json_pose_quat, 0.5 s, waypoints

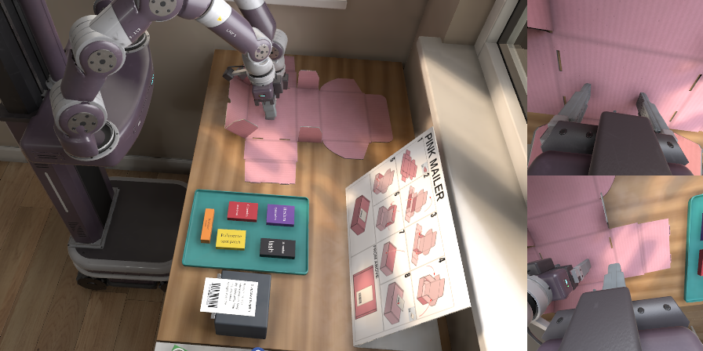R 481 -8 861, 21 1 -98, -1 -100 -1, 0. L 481 128 755, 1 0 -100, -1 -100 0, 85. Base. Camera 472 -904 1766, 0 60 -80, 100 5 4
{"right": {"position": [0.481, -0.008, 0.861], "rotation": [0.005, -0.994, 0.007, -0.108], "gripper": 0.000}, "left": {"position": [0.481, 0.128, 0.755], "rotation": [0.000, 1.000, -0.005, 0.004], "gripper": 0.085}, "base": [0.000, 0.000, 0.000]}

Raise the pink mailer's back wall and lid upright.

{"right": {"position": [0.621, -0.012, 0.849], "rotation": [0.002, -0.985, 0.007, -0.175]}, "left": {"position": [0.481, 0.128, 0.748], "rotation": [0.000, 1.000, -0.007, 0.004]}}
